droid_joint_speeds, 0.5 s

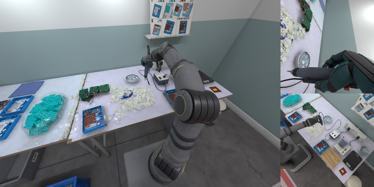R joints 55 12 42 82 27 45 -88, 577 -89 249, 49 -27 -83, 63 77 12, 32, tips 13 14 105, 20 59 105, 5 59 105. Torso joints 339. Base. Head -17 45. Camera 17 134 574, 68 -21 -71, -29 -96 0

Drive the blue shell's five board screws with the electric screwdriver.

[-0.72, 0.48, -0.24, -0.52, -0.62, -0.18, 0.52, 0.78, -0.002, 0.000, 0.000, 0.000, 0.000, 0.000, 0.000, 0.000, 0.000, 0.000, 0.000, 0.000, 0.000, 0.00, 0.00]
